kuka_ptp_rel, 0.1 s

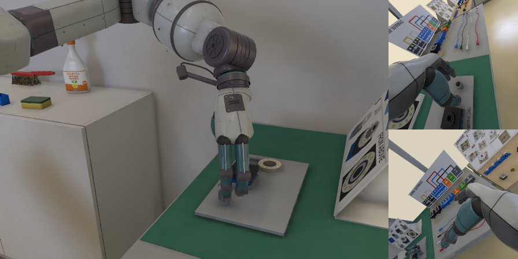R joints 82 29 -16 121 70 -86 94, 700 -41 282, -9 93 -36, 93 -5 -36, 119, tips 21 -14 152, 30 130 154, 6 130 155. L joints 90 110 -65 117 118 -45 -38, 512 558 65, 0 0 -100, -82 57 0, 60, tips 22 -18 153, 34 -98 155, 9 -98 154. Torso joints 291. Camera 942 123 406, -72 59 -37, 64 76 -4

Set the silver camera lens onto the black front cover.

L: PTP_REL {A1 -0.38, A2 -0.31, A3 -0.08, A4 0.41, A5 -0.72, A6 0.67, A7 0.71}
L: GRIP(40.6)
L: SET_thumb({thumb_x 0.1, thumb_y -3.5, thumb_z 0.0})
L: SET_index({index_x 0.0, index_y 3.5, index_z 0.0})
L: SET_middle({middle_x 0.0, middle_y 4.4, middle_z 0.0})
